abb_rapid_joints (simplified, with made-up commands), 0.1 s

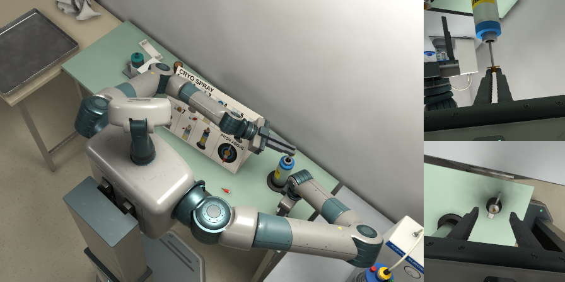R joints 86 58 -121 121 -111 62 -24, 456 -329 100, -1 0 -100, -100 -5 1, 74. L joints 59 17 -85 109 12 -37 51, 584 -214 274, 45 -83 -34, 88 48 1, 10. Torso joints 900. Base. Camera -309 -488 1761, 41 30 -86, 67 -74 7
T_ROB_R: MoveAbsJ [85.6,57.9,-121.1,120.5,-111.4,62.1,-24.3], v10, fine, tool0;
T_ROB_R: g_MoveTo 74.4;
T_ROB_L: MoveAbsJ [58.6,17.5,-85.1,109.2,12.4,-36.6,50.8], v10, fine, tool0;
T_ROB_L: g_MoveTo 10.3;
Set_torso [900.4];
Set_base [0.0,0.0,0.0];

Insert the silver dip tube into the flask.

T_ROB_L: MoveAbsJ [53.9,17.3,-85.2,105.2,8.7,-32.7,49.6], v300, fine, tool0;
T_ROB_L: g_MoveTo 0.2;
